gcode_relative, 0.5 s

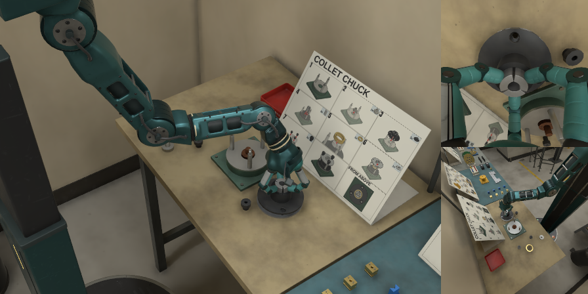R 488 -221 895, 0 0 -100, -45 89 0, 32, tips 0 -25 136, 21 12 136, -21 12 136. Base. Camera -266 -998 2101, 41 58 -70, 81 -59 -1

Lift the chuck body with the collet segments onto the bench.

G91 G1 X0.4 Y-0.4 Z-9.2 A0.0 B0.0 C0.0 S17.1
M100 (index) -0.2 0.9 -0.8
M100 (middle) 0.9 0.0 -0.1
